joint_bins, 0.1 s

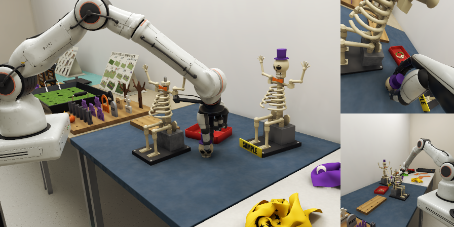R joints 13 51 79 27 66 -131, 701 -15 56, -1 -1 -100, 31 95 -1, 49, tips 21 31 176, 34 103 178, 9 100 177, -14 61 80, -31 59 73. Torso joints 552. Camera 413 -1126 542, 13 94 -30, 98 -16 -7

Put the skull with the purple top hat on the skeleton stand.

128 128 130 129 127 127 130 128 126 128 128 129 128 128 130 128 128 127 129 129 126 132 128
